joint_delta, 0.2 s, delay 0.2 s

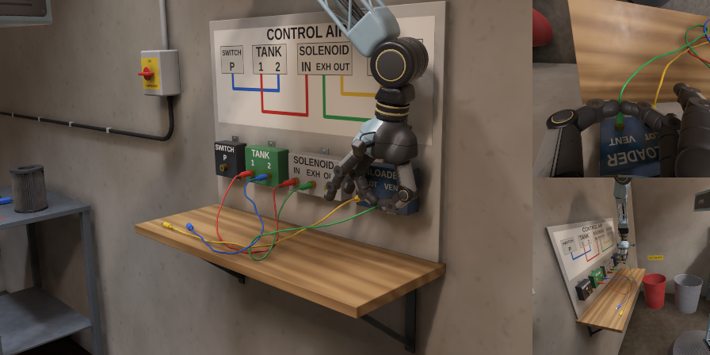R joints 29 78 -34 81 -114 -50 14, 554 -523 125, 10 17 -98, 30 93 20, 0, tips 0 -14 159, 30 95 176, 0 7 161, -30 95 176. Torso joints 862. Camera -525 -886 433, 85 48 -21, 48 -88 -3

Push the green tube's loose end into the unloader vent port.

R496503497479498493515500t500507496i500500500m500489493r500500500
